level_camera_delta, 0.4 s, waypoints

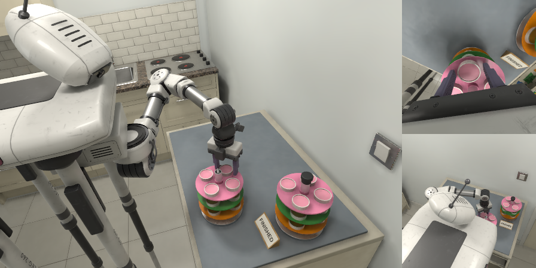R 21 630 659, 0 100 0, 86 0 -52, 63. Base. Camera 808, -7 58 81, 99 11 0

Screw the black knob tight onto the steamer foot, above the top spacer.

R506477513500500500500 B500500500
